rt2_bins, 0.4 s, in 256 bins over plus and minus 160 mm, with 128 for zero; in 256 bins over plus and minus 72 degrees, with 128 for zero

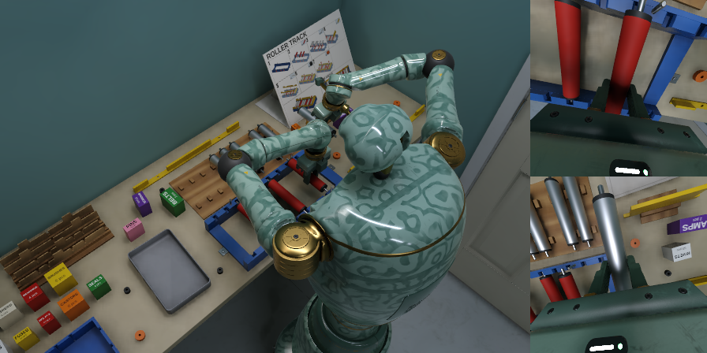R 486 -225 997, 25 2 -97, 10 -100 0, 31. L 363 -86 930, 1 0 -100, 12 -99 0, 31. Base. Camera -296 609 2134, 49 -38 -79, -59 -80 1

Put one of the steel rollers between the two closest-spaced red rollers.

0 128 128 128 128 128 128 255 128 128 110 128 128 128 255 128 128 128
